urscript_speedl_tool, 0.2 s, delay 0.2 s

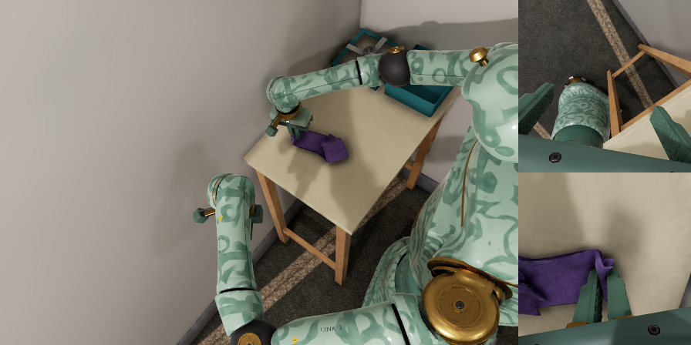R -56 1146 693, 9 100 -4, -91 10 40, 8. L -170 980 345, 0 100 0, 7 0 100, 110. Base. Camera 1161, -13 89 44, 99 15 0

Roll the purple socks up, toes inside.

speedl(in_tool([0.002, -0.018, -0.029, -0.16, 0.00, 0.06]), a=5) # right
rq_move(236) # right
speedl(in_tool([0.000, 0.000, 0.000, 0.00, 0.00, 0.00]), a=5) # left
rq_move(0) # left
set_base([0.000, 0.000, 0.00])
